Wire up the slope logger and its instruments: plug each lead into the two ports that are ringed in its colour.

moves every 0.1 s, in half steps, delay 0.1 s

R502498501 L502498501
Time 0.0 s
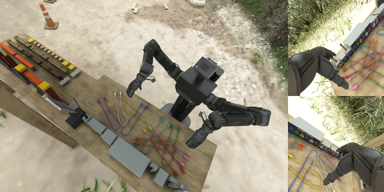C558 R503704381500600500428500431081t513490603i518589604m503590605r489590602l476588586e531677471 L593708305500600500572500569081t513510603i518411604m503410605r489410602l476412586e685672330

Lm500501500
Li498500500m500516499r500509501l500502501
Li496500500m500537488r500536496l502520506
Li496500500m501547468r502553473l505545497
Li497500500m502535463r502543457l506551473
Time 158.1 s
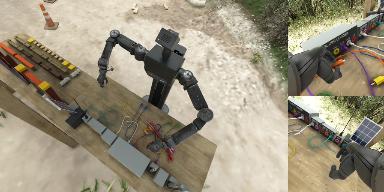C558 R436753428523597488452501412015t514520591i514559592m505536562r492534555l482533550e453701527 L535771310468587537576500565003t515472590i515451591m505462553r492464547l482465543e628707347

L527374536538486533500
L524368537538486536500
R502498501 L524362537538490536500
L525360535535494536500
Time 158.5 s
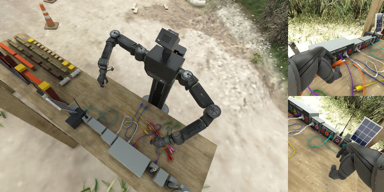C558 R436753428523597488452501412015t514520591i514559592m505536562r492534555l482533550e453701527 L538751316450572549570500571003t515472590i515451591m505462553r492464547l482465543e639704352

L525356535532498533500
L525356535529500531500
L524356534526500525500e537474524
L521356534520500520500
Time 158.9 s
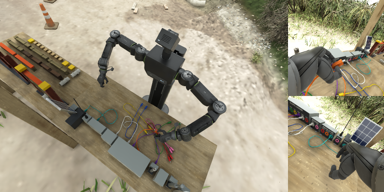C558 R436753428523597488452501412015t514520591i514559592m505536562r492534555l482533550e453701527 L542728322438553558569500573003t515472590i515451591m505462553r492464547l482465543e646701357

L521354534514500515500
L522354532
L522352532506502505500
L521352531
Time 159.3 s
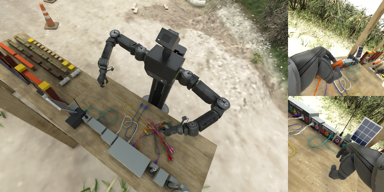C558 R436753428523597488452500412015t514520591i514559592m505536562r492534555l482533550e453701526 L545705327434544561568500573003t515472590i515451591m505462553r492464547l482465543e650697360

L521352531
L519352530500500500500
L517352526500498500500
L516350524500496500500e479460487
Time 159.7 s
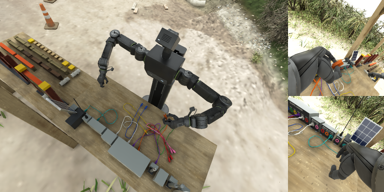C558 R436753428523597488452501412015t514520591i514559592m505536562r492534555l482533550e453701526 L548682331434543562569500573003t515472590i515451591m505462553r492464547l482465543e649693360

L516350522500490500500e476452487
L513348522500486503500
L511348520500478503500
L511348518500472503500
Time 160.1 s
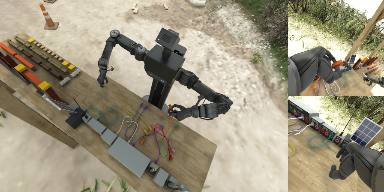C558 R436753428523597488452501412015t514520591i514559592m505536562r492534555l482533550e453701526 L550659334431543559565500576003t515472590i515451591m505462553r492464547l482465543e645685358

L510348516502466504500
L508348515503464505500
L507350514506468511500e463426503
L506350511510472519500e462426507
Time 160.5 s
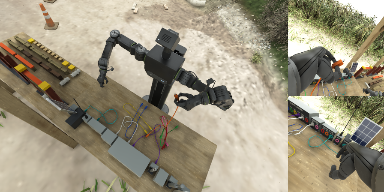C558 R436753428523597488452501412015t514520591i514559592m505536562r492534555l482533550e453701526 L550635335421541546551500586003t515472590i515451591m505462553r492464547l482465543e639675357

L506352511512480526500e464432508
L506354511515486532500e461438508
L505366510515492534500e462448507
L505382507514496533500e465456507
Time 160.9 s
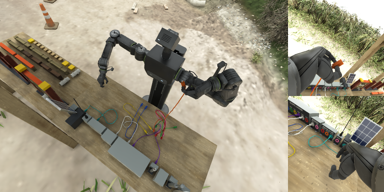C558 R436753428523597488452500412015t514520591i514559592m505536562r492534555l482533550e453701526 L551611337412527539541500591003t515472590i515451591m505462553r492464547l482465543e633664358

L505404507512498529500
L503426505510500522500
L503452505505500515500t503479487i505521483
hold
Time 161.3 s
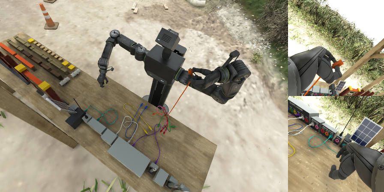C558 R436753428523597488452501412015t514520591i514559592m505536562r492534555l482533550e453701526 L551596337409511540540500592003t515472590i515451591m505462553r492464547l482465543e629659359

hold
hold
hold
hold
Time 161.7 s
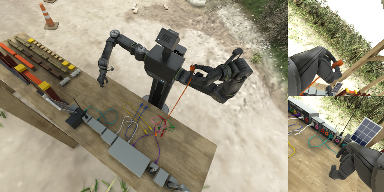C558 R436753428523597488452501412015t514520591i514559592m505536562r492534555l482533550e453701526 L551594337409509540540500592003t515472590i515451591m505462553r492464547l482465543e629659359

hold
hold
hold
L503500503
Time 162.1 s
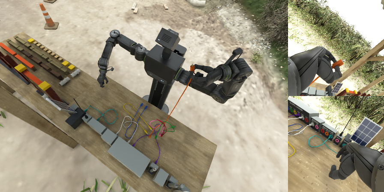C558 R436753428523597488452501412015t514520591i514559592m505536562r492534555l482533550e453701526 L551594337409509540540500592003t515472590i515451591m505462553r492464547l482465543e629659359

hold
hold
hold
hold
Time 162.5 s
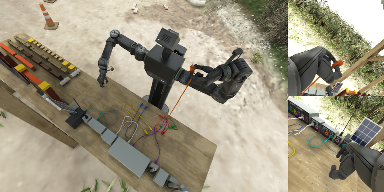C558 R436753428523597488452501412015t514520591i514559592m505536562r492534555l482533550e453701526 L551594337409509540540500592003t515472590i515451591m505462553r492464547l482465543e629659359

hold
hold
hold
hold
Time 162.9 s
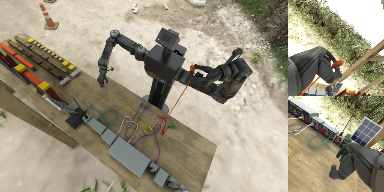C558 R436753428523597488452501412015t514520591i514559592m505536562r492534555l482533550e453701526 L551594337409509540540500592003t515472590i515451591m505462553r492464547l482465543e629659359

hold
hold
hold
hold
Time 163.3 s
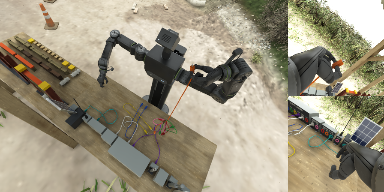C558 R436753428523597488452501412015t514520591i514559592m505536562r492534555l482533550e453701526 L551594337409509540540500592003t515472590i515451591m505462553r492464547l482465543e629659359

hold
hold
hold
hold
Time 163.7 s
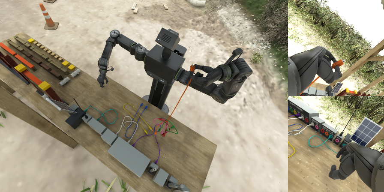C558 R436753428523597488452501412015t514520591i514559592m505536562r492534555l482533550e453701526 L551594337409509540540500592003t515472590i515451591m505462553r492464547l482465543e629659359

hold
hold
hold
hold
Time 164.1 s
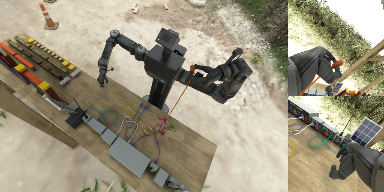C558 R436753428523597488452501412015t514520591i514559592m505536562r492534555l482533550e453701526 L551594337409509540540500592003t515472590i515451591m505462553r492464547l482465543e629659359

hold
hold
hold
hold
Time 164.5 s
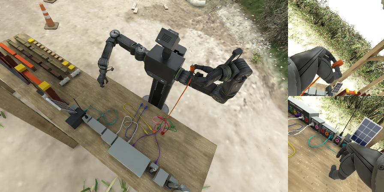C558 R436753428523597488452501412015t514520591i514559592m505536562r492534555l482533550e453701526 L551594337409509540540500592003t515472590i515451591m505462553r492464547l482465543e629659359

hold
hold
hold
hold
